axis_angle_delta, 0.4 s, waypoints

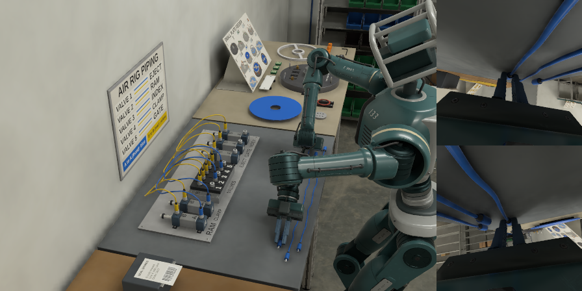R 339 -298 15, 0 -77 -63, 100 -1 1, 12. L 347 282 15, 0 77 -64, -100 1 0, 12. Base. Camera 145 1530 1129, 26 -81 -52, -96 -29 -2

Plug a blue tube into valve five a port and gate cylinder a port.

right position: 0.5 0.3 1.0; rotation: 0.86 -0.42 -0.30 3.6; gripper: 0.0
left position: 0.3 -0.3 1.1; rotation: -0.86 -0.25 0.44 3.3; gripper: 0.0
base: 0.0 0.0 0.0
